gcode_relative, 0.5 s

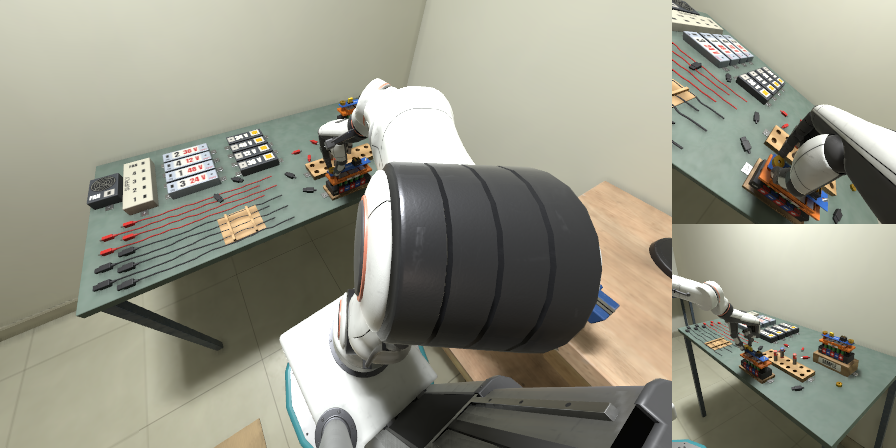R 498 -188 116, 8 -1 -100, 100 2 8, 8, tips 22 46 176, 22 87 178, 9 63 99, -14 59 88, -31 58 79. Base. Camera 3 116 589, 50 -32 -80, -54 -84 0

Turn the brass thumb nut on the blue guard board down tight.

G91 G1 X0.0 Y0.0 Z0.0 A0.0 B0.0 C0.0 S4.3
M100 (thumb) -19.1 5.6 0.0
M100 (index) 17.3 -5.8 0.1
